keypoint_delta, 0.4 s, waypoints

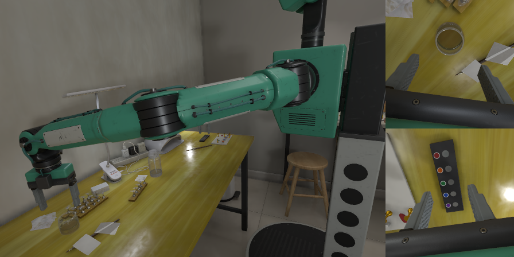R 49 435 1352, 1 100 0, -93 1 38, 52. L -434 372 542, 1 100 -1, 100 -1 9, 88. Base. Camera 1234, -2 29 96, 100 7 0

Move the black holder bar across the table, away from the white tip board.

R499533495499499500499499500 L500500500 B500500500
